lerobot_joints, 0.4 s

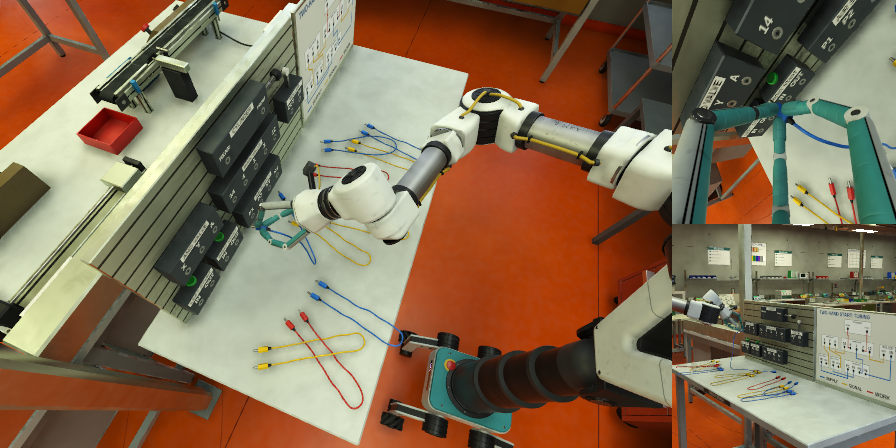R joints 70 34 -81 108 31 -75 -110, 732 -60 241, 71 9 -70, -69 -8 -72, 8, tips 0 -13 200, 9 -1 196, -9 -1 196. Torso joints 473. Base. Camera 480 235 899, 14 -47 -87, -95 -31 2
{"j1.pos": 69.9, "j2.pos": 34.4, "j3.pos": -80.7, "j4.pos": 108.4, "j5.pos": 30.7, "j6.pos": -74.8, "j7.pos": -110.0, "grip.pos": 5, "thumb_x.pos": 0.0, "thumb_y.pos": -13.4, "thumb_z.pos": 199.8, "index_x.pos": 8.7, "index_y.pos": -1.4, "index_z.pos": 195.9, "middle_x.pos": -8.9, "middle_y.pos": -1.0, "middle_z.pos": 195.8, "t1.pos": 473.1, "forward.pos": 0.0, "left.pos": 0.0, "turn_left.pos": 0.0}

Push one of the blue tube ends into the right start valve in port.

{"j1.pos": 61.1, "j2.pos": 22.1, "j3.pos": -86.3, "j4.pos": 90.8, "j5.pos": 16.9, "j6.pos": -71.5, "j7.pos": -98.5, "grip.pos": 6, "thumb_x.pos": 0.0, "thumb_y.pos": -11.8, "thumb_z.pos": 199.5, "index_x.pos": -10.4, "index_y.pos": -5.3, "index_z.pos": 187.8, "middle_x.pos": 10.9, "middle_y.pos": -4.3, "middle_z.pos": 187.8, "t1.pos": 473.1, "forward.pos": 0.1, "left.pos": -0.1, "turn_left.pos": 0.0}
